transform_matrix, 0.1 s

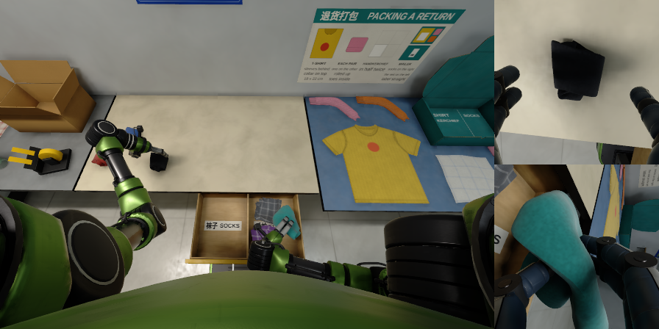R 256 -158 861, 67 -62 -41, 30 -28 91, 9, tips 0 -15 146, 12 9 147, -12 12 147. L 547 431 908, 24 6 -97, 0 -100 -6, 110, tips 0 64 146, 12 -63 147, -12 -63 146. Base. Head 0 62. Camera 97 1 1665, 47 0 -88, 0 -100 0
right matrix: 0.682 0.296 0.669 0.256 0.732 -0.282 -0.621 -0.158 0.005 0.913 -0.409 0.861; gripper: 0.009; thumb: 0.000 -0.015 0.146; index: 0.012 0.009 0.147; middle: -0.012 0.012 0.147
left matrix: 0.972 -0.003 0.236 0.547 -0.017 -0.998 0.060 0.431 0.236 -0.062 -0.970 0.908; gripper: 0.110; thumb: 0.000 0.064 0.146; index: 0.012 -0.063 0.147; middle: -0.012 -0.063 0.146
base: 0.000 0.000 0.000
head: 0.000 1.084

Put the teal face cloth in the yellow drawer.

right matrix: 0.783 0.264 0.564 0.247 0.623 -0.331 -0.709 -0.158 -0.001 0.906 -0.423 0.857; gripper: 0.000; thumb: 0.000 -0.002 0.141; index: 0.012 0.000 0.144; middle: -0.012 0.002 0.144
left matrix: 0.972 -0.003 0.236 0.547 -0.017 -0.998 0.059 0.431 0.236 -0.062 -0.970 0.908; middle: -0.012 -0.063 0.147
head: 0.003 1.083
